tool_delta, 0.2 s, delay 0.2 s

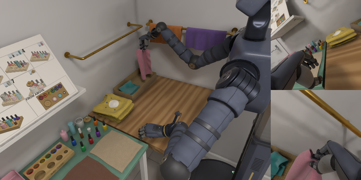R 8 553 1288, -20 98 8, -74 -21 64, 0, tips 21 36 125, 25 50 126, 3 44 124, -12 47 122, -28 49 109. L -1 795 696, -36 89 27, 88 42 -21, 32, tips 15 -24 124, 21 -70 126, 4 -70 125, -13 -71 122, -28 -73 109. Base. Camera 858, -5 58 82, 100 8 0

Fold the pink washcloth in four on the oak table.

R500521508500500500500t497522491i495486494m501496498r500501500l500501500 L500500500t500501501i500500500m500500500r500500500l500500500 B500500500
